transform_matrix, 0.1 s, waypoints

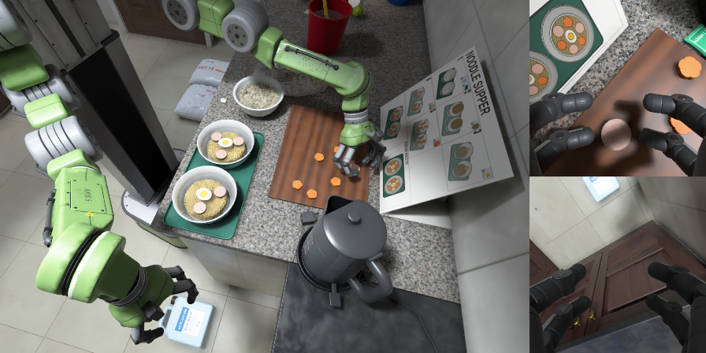R 534 -424 915, 16 -5 -99, 28 96 0, 59, tips 18 -38 147, 18 37 147, -18 37 147, -18 -37 147. L 781 114 838, 45 -36 -82, -62 -78 0, 42, tips 18 29 131, 18 -29 131, -18 -30 130, -18 29 130. Base. Camera 714 -385 1488, -23 46 -86, 89 45 1
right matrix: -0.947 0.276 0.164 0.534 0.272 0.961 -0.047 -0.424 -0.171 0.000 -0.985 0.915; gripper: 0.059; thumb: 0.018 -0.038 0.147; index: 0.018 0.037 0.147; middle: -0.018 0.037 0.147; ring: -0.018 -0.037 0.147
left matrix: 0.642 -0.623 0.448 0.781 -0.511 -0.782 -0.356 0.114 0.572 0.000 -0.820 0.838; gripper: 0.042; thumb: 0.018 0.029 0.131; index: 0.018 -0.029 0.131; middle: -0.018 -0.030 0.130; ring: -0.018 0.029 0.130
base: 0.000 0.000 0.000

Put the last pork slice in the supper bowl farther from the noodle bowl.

right matrix: -0.948 0.274 0.163 0.534 0.270 0.962 -0.049 -0.424 -0.170 -0.002 -0.985 0.914; gripper: 0.060; index: 0.018 0.038 0.147; middle: -0.018 0.038 0.147; ring: -0.018 -0.038 0.147
left matrix: 0.642 -0.622 0.447 0.780 -0.510 -0.783 -0.356 0.114 0.572 0.001 -0.820 0.822; gripper: 0.033; thumb: 0.018 0.024 0.131; index: 0.018 -0.025 0.131; middle: -0.018 -0.023 0.130; ring: -0.018 0.025 0.130
